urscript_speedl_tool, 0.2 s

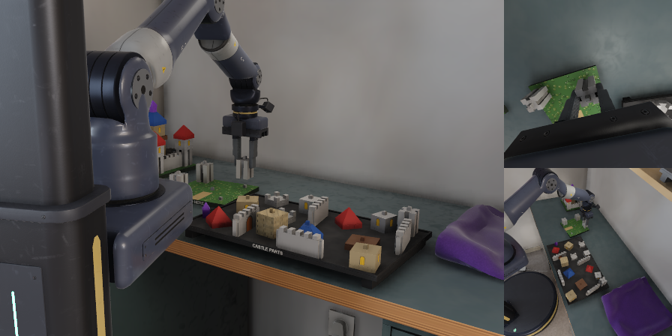R -13 384 1552, 0 100 0, 88 0 -48, 33. Base. Camera 1202, 0 25 97, 100 -1 0

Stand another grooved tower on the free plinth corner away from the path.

speedl(in_tool([-0.004, -0.003, 0.052, 0.00, 0.02, 0.00]), a=5)
rq_move(255)
set_base([0.000, 0.000, 0.00])
